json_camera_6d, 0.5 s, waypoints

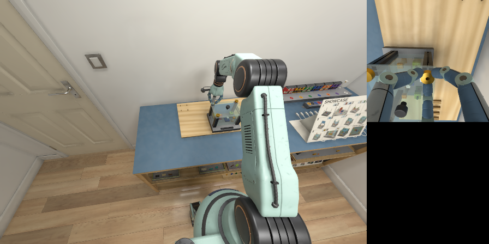R 207 -136 846, 0 60 80, 35 -75 56, 18, tips 0 -17 146, 14 7 146, -16 9 146. Base. Head -7 53. Camera 764, 0 -60 -80
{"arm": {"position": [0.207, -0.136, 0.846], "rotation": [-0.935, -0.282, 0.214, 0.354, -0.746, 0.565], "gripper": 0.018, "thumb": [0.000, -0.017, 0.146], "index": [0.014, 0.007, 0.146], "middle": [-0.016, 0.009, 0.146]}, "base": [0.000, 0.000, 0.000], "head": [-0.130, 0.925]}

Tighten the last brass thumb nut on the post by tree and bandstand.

{"arm": {"position": [0.208, -0.135, 0.845], "rotation": [-0.057, -0.795, 0.604, 0.998, -0.047, 0.032], "gripper": 0.004, "thumb": [0.000, -0.005, 0.140], "index": [-0.003, 0.001, 0.137], "middle": [-0.001, -0.003, 0.137]}, "base": [0.000, 0.000, 0.000], "head": [-0.130, 0.925]}
